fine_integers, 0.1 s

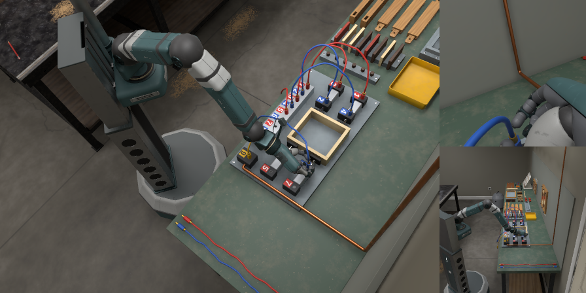R 574 -500 911, 80 -6 -60, -7 -100 1, 9, tips 18 30 107, 18 65 108, 7 43 74. Base. Camera 327 -1014 2100, -3 50 -87, 96 -22 -16
57397,-50047,91147,27769,-853,13883,932,1814,2951,10653,1751,6450,10793,657,4315,7362,0,0,0

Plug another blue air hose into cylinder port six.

57304,-49951,91236,27763,-863,13874,193,1816,3448,10649,1850,5955,10793,656,4353,7323,-2,0,1
